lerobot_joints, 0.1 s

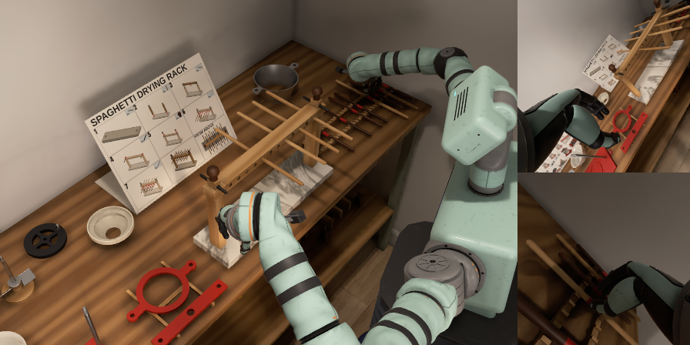R joints 61 82 -76 68 89 -97 147, 456 -657 49, -3 -10 -99, -27 -96 10, 17, tips 13 24 105, 17 54 105, 3 54 106. L joints 79 104 -39 109 140 -90 31, 440 330 386, 0 0 -100, -87 50 0, 35, tips 12 -16 105, 18 -63 105, 4 -63 105. Torso joints 222. Base. Camera 115 905 1250, 30 -63 -72, -90 -44 1
{"right_j1.pos": 60.8, "right_j2.pos": 81.7, "right_j3.pos": -75.9, "right_j4.pos": 68.3, "right_j5.pos": 88.5, "right_j6.pos": -96.7, "right_j7.pos": 146.6, "right_grip.pos": 21, "right_thumb_x.pos": 12.9, "right_thumb_y.pos": 24.4, "right_thumb_z.pos": 104.8, "right_index_x.pos": 17.5, "right_index_y.pos": 54.2, "right_index_z.pos": 105.4, "right_middle_x.pos": 3.4, "right_middle_y.pos": 54.3, "right_middle_z.pos": 105.7, "left_j1.pos": 79.4, "left_j2.pos": 103.7, "left_j3.pos": -38.7, "left_j4.pos": 109.0, "left_j5.pos": 140.3, "left_j6.pos": -89.6, "left_j7.pos": 31.2, "left_grip.pos": 43, "left_thumb_x.pos": 12.2, "left_thumb_y.pos": -15.6, "left_thumb_z.pos": 104.7, "left_index_x.pos": 17.8, "left_index_y.pos": -62.7, "left_index_z.pos": 105.3, "left_middle_x.pos": 3.5, "left_middle_y.pos": -62.9, "left_middle_z.pos": 105.2, "t1.pos": 222.3, "forward.pos": 0.0, "left.pos": 0.0, "turn_left.pos": 0.0}

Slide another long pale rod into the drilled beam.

{"right_j1.pos": 59.9, "right_j2.pos": 80.5, "right_j3.pos": -76.2, "right_j4.pos": 67.2, "right_j5.pos": 87.7, "right_j6.pos": -95.7, "right_j7.pos": 146.6, "right_grip.pos": 22, "right_thumb_x.pos": 13.1, "right_thumb_y.pos": 24.5, "right_thumb_z.pos": 104.8, "right_index_x.pos": 17.5, "right_index_y.pos": 54.2, "right_index_z.pos": 105.4, "right_middle_x.pos": 3.9, "right_middle_y.pos": 54.3, "right_middle_z.pos": 105.8, "left_j1.pos": 79.4, "left_j2.pos": 103.7, "left_j3.pos": -38.7, "left_j4.pos": 109.0, "left_j5.pos": 140.3, "left_j6.pos": -89.6, "left_j7.pos": 31.2, "left_grip.pos": 43, "left_thumb_x.pos": 12.4, "left_thumb_y.pos": -14.8, "left_thumb_z.pos": 104.4, "left_index_x.pos": 18.3, "left_index_y.pos": -63.4, "left_index_z.pos": 105.7, "left_middle_x.pos": 2.9, "left_middle_y.pos": -63.0, "left_middle_z.pos": 105.8, "t1.pos": 222.3, "forward.pos": 0.0, "left.pos": -0.1, "turn_left.pos": 0.0}
